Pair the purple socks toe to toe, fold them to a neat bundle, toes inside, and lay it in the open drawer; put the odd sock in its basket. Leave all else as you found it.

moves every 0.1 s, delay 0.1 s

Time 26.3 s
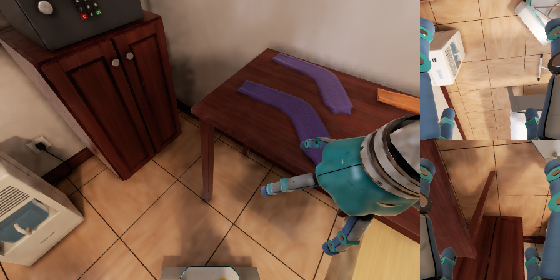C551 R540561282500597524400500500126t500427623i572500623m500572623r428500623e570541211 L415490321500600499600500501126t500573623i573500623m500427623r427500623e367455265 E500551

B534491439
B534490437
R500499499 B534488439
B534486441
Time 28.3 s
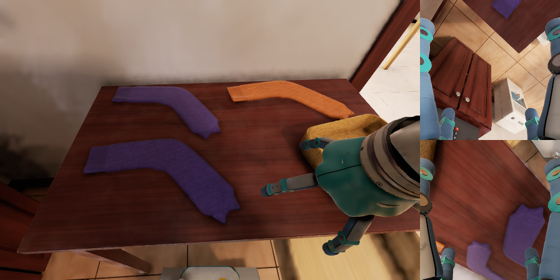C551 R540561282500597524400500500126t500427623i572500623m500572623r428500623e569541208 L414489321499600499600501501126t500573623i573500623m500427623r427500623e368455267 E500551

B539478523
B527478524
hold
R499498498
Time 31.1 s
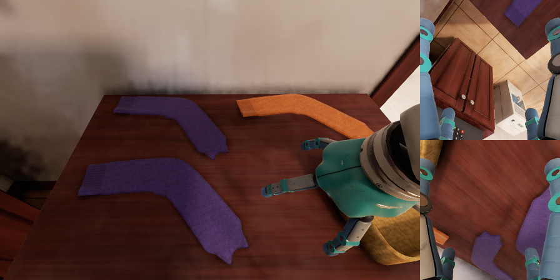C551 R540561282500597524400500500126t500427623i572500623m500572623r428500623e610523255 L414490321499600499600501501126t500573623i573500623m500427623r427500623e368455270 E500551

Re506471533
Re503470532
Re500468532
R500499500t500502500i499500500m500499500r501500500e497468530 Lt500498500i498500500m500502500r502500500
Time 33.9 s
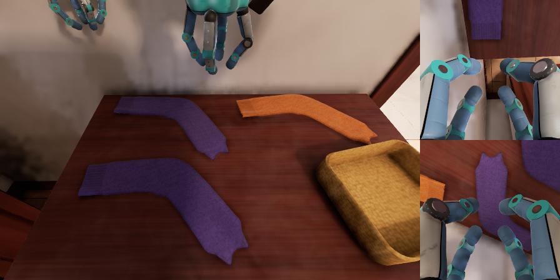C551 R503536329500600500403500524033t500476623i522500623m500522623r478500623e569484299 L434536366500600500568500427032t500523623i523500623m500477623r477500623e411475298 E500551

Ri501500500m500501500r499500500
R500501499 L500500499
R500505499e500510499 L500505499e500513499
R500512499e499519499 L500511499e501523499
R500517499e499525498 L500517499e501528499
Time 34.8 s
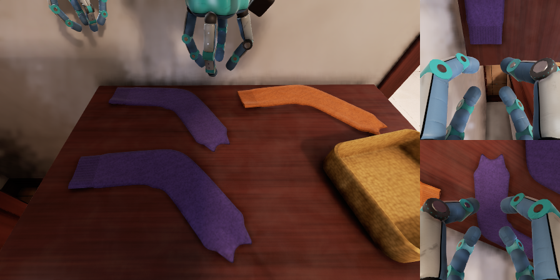C551 R503537329500600500403500524034t500476623i524500623m500524623r476500623e568487298 L434537366500600499568500427034t500524623i524500623m500476623r476500623e412480297 E500551

R500520499e499525499 L500520499e501526499
R500519499e499523499 L500518499e501524500
R500518499e499522500 L500518499e501524500
R500519499e499523500 L500519499e500525500
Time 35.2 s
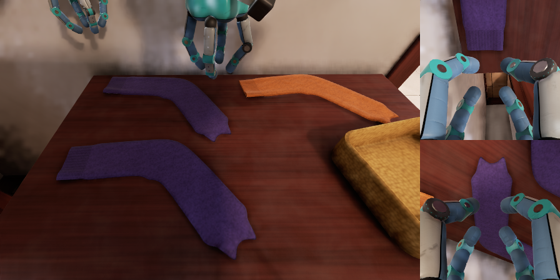C551 R503538329500600500403500524034t500476623i524500623m500524623r476500623e568489298 L434538366500600499568500427034t500524623i524500623m500476623r476500623e412482297 E500551

R500519499e500524500 L500519499e500525500
R500520499e500524500 L500519500e500525500
R500520499e499525500 L500520499e501526500
R500519499e499525500 L500519499e500526500
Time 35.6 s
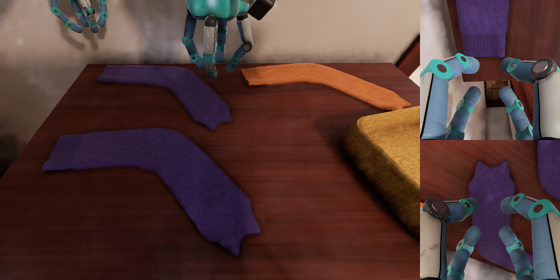C551 R503538329500600500403500524034t500476623i524500623m500524623r476500623e568490298 L434538366500600499568500427034t500524623i524500623m500476623r476500623e412483297 E500551

R500519499e499525500 L500519499e500527500
R500520499e499525500 L500520499e501528500
R500517499e499524501 L500517499e501527500
R500511499e500520501 L500510500e500523500
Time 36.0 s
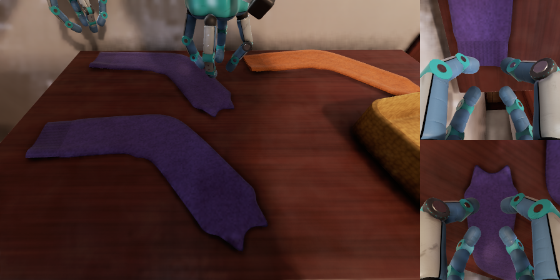C551 R503538329500600500403500524034t500476623i524500623m500524623r476500623e568492298 L434537366500600499568499427034t500524623i524500623m500476623r476500623e413485297 E500551

Re499512500 L500503499e501514500
hold
L500498499501500500500
hold
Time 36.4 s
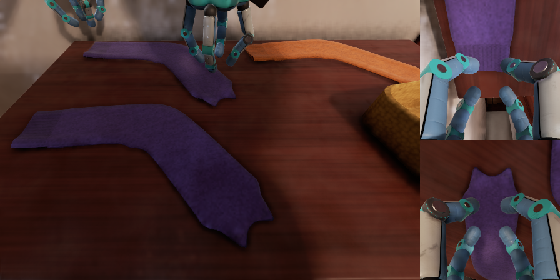C551 R503535329500600500403500524034t500476623i524500623m500524623r476500623e568492298 L434535366500600499568499427034t500524623i524500623m500476623r476500623e413486297 E500551

hold
R500501499 L500500500
R500505499 L500505503
R500511499 L501511506
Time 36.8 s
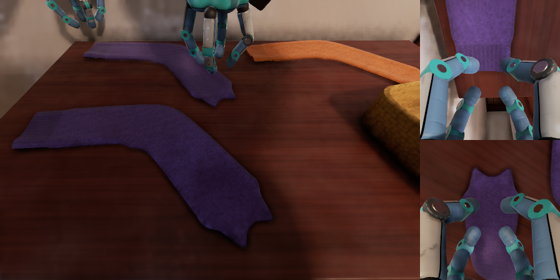C551 R503536329500600500403500524034t500476623i524500623m500524623r476500623e568492298 L434535366500600500568500427034t500524623i524500623m500476623r476500623e413487297 E500551

R500516499 L501517507
R501519498 L500520507500499500500
R500519498 L500520504
R500518499 L500517501
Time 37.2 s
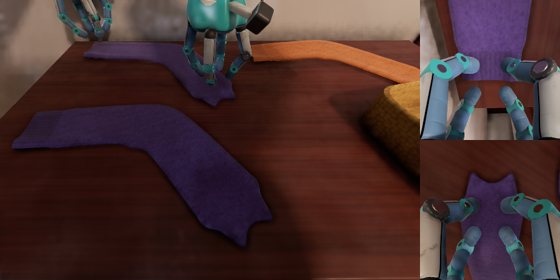C551 R503543328500600500403500524034t500476623i524500623m500524623r476500623e568495296 L434543369500600500568500427034t500524623i524500623m500476623r476500623e419486298 E500551

R500515499 L500515500
R500512499 L500513499
R500507500 L501507499
hold
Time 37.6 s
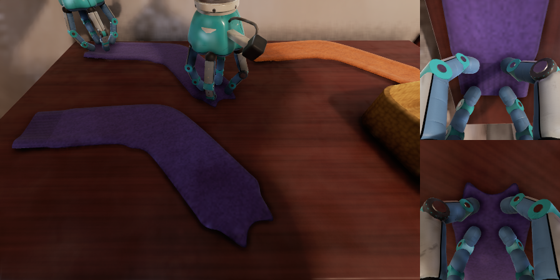C551 R503549328500600500403500524033t500476623i523500623m500523623r477500623e567498295 L434550369500600500568500427034t500524623i524500623m500476623r476500623e422487299 E500551

hold
hold
Rt500499500m500502501
Ri501500501r499500501
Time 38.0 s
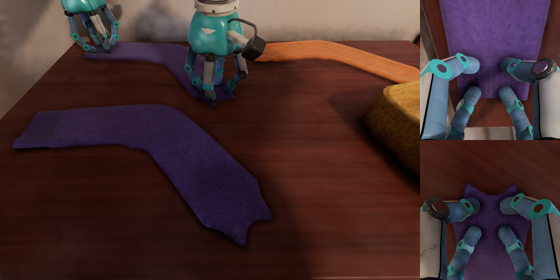C551 R503549329500600500403500524033t500477623i523500623m500523623r477500623e567498295 L434551369500600500568500427034t500524623i524500623m500476623r476500623e423487299 E500551

L500500501
Rr498500501
Ri502500501m500503502
Rt500499501
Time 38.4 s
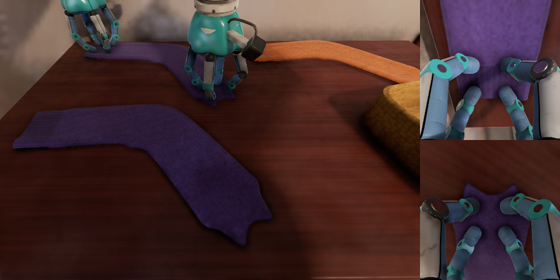C551 R503549329500600500403500524033t500476623i523500623m500523623r477500623e567498295 L434551370500600500569500427034t500524623i524500623m500476623r476500623e423486299 E500551

hold
hold
Rm500504501
hold
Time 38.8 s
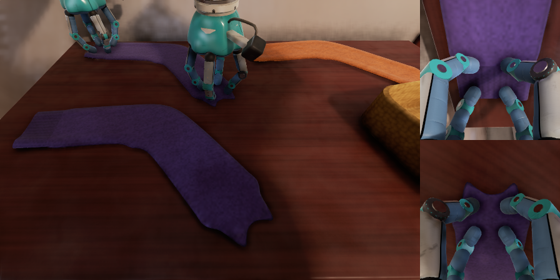C551 R503549329500600500403500524033t500476623i523500623m500523623r477500623e567498295 L434551370500600500568500427034t500524623i524500623m500476623r476500623e423486299 E500551

Ri503500501r497500501 L500502500
L500503500r500500499
Rm500504502 L500503500
Rm500505502 Lm500499500
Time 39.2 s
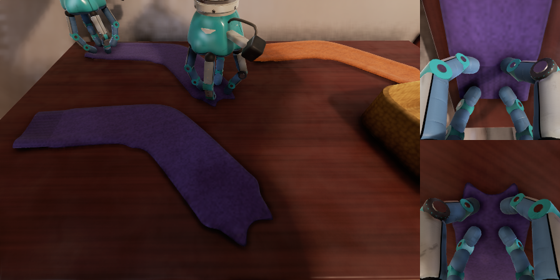C551 R503549329500600501403500524033t500477623i523500623m500523623r477500623e567498295 L434551370500600500569500427034t500524623i524500623m500477623r476500623e424486299 E500551

Ri503500502 L500503500
Lm500499500r499500501
Rr497500502
hold
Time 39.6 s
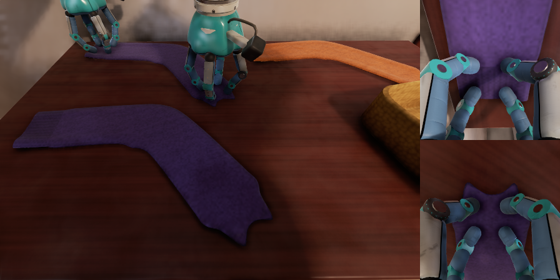C551 R503549329500600501403500524033t500476623i523500623m500523623r477500623e567498295 L434551370500600500568500427033t500524623i523500623m500477623r476500622e424486299 E500551

Rt500504500i498500501m500499501r502500501 Lt500496500i496500500m500503501r502500501
Rt500505500i495500500m500496500r505500500 Lt500495500i495500500r504500501
Rt500506500m500495500r506500500 Lt500495500i495500500m500504500
Rt500505500i494500500m500495500r506500500 Lt500495500i495500500m500505500r505500500
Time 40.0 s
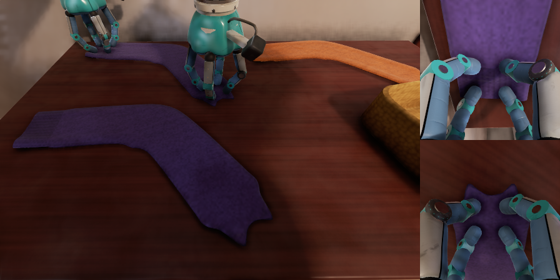C551 R503549329500600501403499524030t500479623i521500623m500522623r478500623e567498295 L434551370500600500568500427029t500521623i521500623m500478623r478500623e424486299 E500551

Rt500505500i495500500m500495500r505500500 Lt500495500i495500500m500505500r505500500
Rt500505500i495500500m500496500r505500500 Lt500495500i495500500m500505500r505500500
Rt500505500i495500500m500496500r505500500 Lt500495500i495500500m500505500r504500500
Rt500505500i496500500m500496500r505500500 Lt500495500i495500500m500505500r504500500
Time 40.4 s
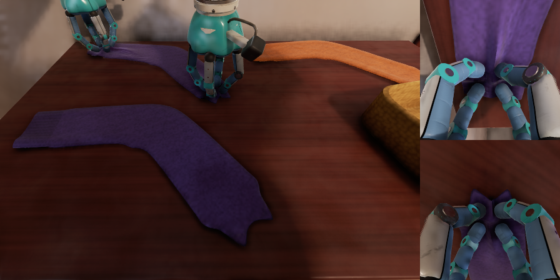C551 R503549329500600501403500524018t500486623i515500623m500517623r484500623e567498295 L434551370500600500568500427018t500515623i516500623m500483623r483500623e424486299 E500551

Rt500505500i496500500m500496500r504500500 Lt500495500i495500500m500505500r504500500
Rt500505500i496500500m500496500r505500500 Lt500495500i495500500m500505500r504500500
Rt500502500i495500500m500496500r505500500 Lt500495500i495500500m500505500r504500500
Rt500500499i495500500m500495500r505500500 Lt500499500i494500500m500505500r505500500
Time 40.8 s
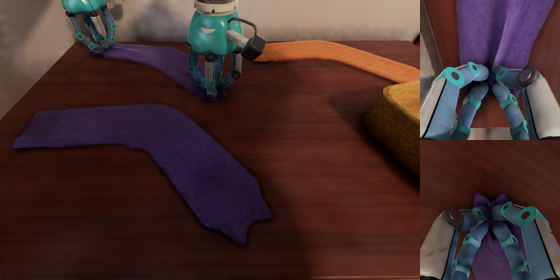C551 R503549329500600501403500524010t500490624i512500623m500513623r488500623e567498295 L434551370500600500568500427008t500510624i511500624m500488623r488500623e424486299 E500551

R501505499499500500500i499500499m500495500r501500499 Lt500500499i493500499m500506499r505500500
Rm500494499 Li497500499m500507499r506500500
Rt500502499i497500499m500497499r503500499 Lm500503499r507500499
Rt500514492i480500488m500482488r520500488 Li498500498r508500500
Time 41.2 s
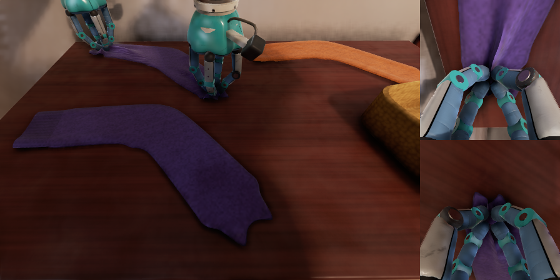C551 R502549329499600500403499524008t500489623i511500623m500511624r490500623e567498295 L434550370500600500568500427007t500511624i510500625m500490625r490500624e424486299 E500551

Rt500524483i466500473m500468473r534500473 Lt500493497i488500494m500512494r512500495
Rt500530475i460500460m500461461r539500460 Lt500481488i471500479m500529479r527500479
R502504500 Lt500472478i460500462m500540462r537500461
Rt500529476m500463462r538500461 Lt500470474i457500455m500543455r539500455
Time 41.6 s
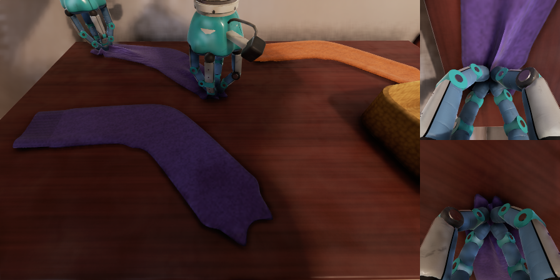C551 R502549329499600500403499524004t500491622i509500622m500508622r493500622e567498295 L434551370500600500568500427005t500509623i509500624m500491624r494500624e424486299 E500551

Lt500471475i458500456m500542456r538500456
Lt500473477r538500457
Lr537500458
hold
